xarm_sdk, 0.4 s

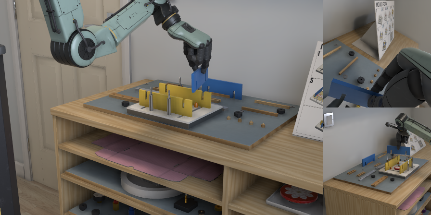R 607 -49 171, 20 0 -98, 28 -96 6, 0, tips 20 43 148, 23 64 150, 8 54 75, -13 51 67. Base. Camera -442 -1012 495, 64 70 -31, 74 -68 0
arm.set_servo_cartesian([607.1, -49.5, 171.1, 176.5, -11.0, 17.0])
arm.set_gripper_position(0)
arm.move_thumb(19.5, 42.7, 148.2)
arm.move_index(22.9, 64.1, 150.4)
arm.move_middle(8.1, 54.2, 75.3)
arm.move_ring(-13.3, 50.7, 67.2)
base.move(0.0, 0.0, 0.0)

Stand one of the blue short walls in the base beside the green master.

arm.set_servo_cartesian([565.3, -62.1, 161.0, 176.7, -10.0, 4.2])
arm.move_thumb(22.1, 55.7, 144.1)
arm.move_index(24.7, 51.3, 145.6)
arm.move_middle(8.1, 53.8, 76.0)
arm.move_ring(-13.3, 50.8, 67.1)
